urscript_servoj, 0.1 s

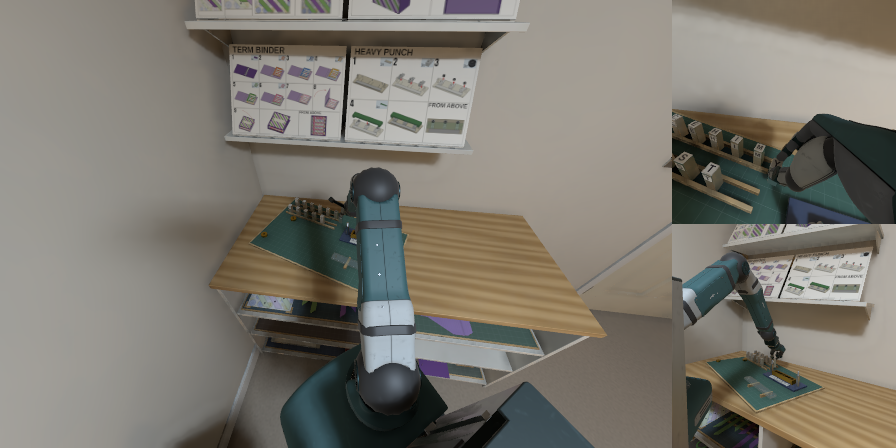R joints 27 47 93 -6 43, 686 -284 80, 42 24 -87, 50 -87 0, 2, tips 15 35 124, 16 61 125, 6 44 66. Torso joints 663. Base. Head -30 43. Camera 12 132 770, 63 -36 -69, -50 -87 0
servoj([0.4754, 0.8163, 1.6282, -0.1028, 0.7503])
rq_move(249)
set_thumb([0.015, 0.035, 0.124])
set_index([0.016, 0.061, 0.125])
set_middle([0.006, 0.044, 0.066])
set_torso([0.663])
set_base([0.000, 0.000, 0.0000])
set_head([-0.5179, 0.7592])

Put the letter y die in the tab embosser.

servoj([0.5021, 0.8371, 1.6129, -0.1082, 0.7501])
rq_move(255)
set_thumb([0.016, 0.046, 0.121])
set_index([0.017, 0.051, 0.122])
set_middle([0.006, 0.044, 0.064])
set_base([0.000, 0.000, 0.0001])
